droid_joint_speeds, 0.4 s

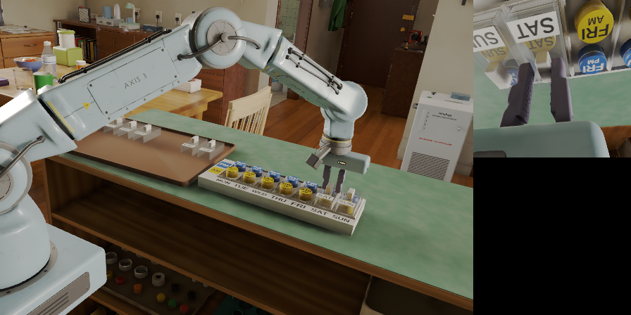R joints 30 58 -13 62 -7 72 -63, 595 -395 70, 1 0 -100, 1 100 0, 20. Torso joints 488. Base. Camera -247 -546 469, 83 39 -39, 45 -89 8

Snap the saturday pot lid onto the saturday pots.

[-0.01, -0.05, -0.01, 0.00, -0.03, 0.06, -0.01, 0.72, 0.000, 0.000, 0.000, 0.000]
